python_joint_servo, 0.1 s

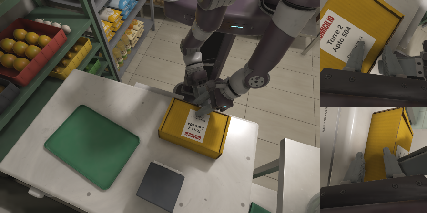R joints -35 54 39 113 2 -81 91, 376 24 57, 68 44 -58, 49 31 81, 40. L joints -9 27 51 90 98 31 23, 425 15 98, 18 -54 -82, -95 -31 0, 39. Torso joints 822. Base. Camera 770 -11 682, -46 -17 -87, -30 95 -3
right.servo_j([-0.613, 0.947, 0.674, 1.975, 0.032, -1.407, 1.589])
right.gripper.move(0.040)
left.servo_j([-0.162, 0.464, 0.884, 1.568, 1.711, 0.537, 0.402])
left.gripper.move(0.039)
torso.move(0.822)
base.move(0.000, 0.000, 0.000)

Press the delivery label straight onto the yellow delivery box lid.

right.servo_j([-0.604, 0.887, 0.704, 2.056, 0.066, -1.437, 1.614])
left.servo_j([-0.143, 0.409, 0.845, 1.631, 1.654, 0.537, 0.447])
left.gripper.move(0.050)
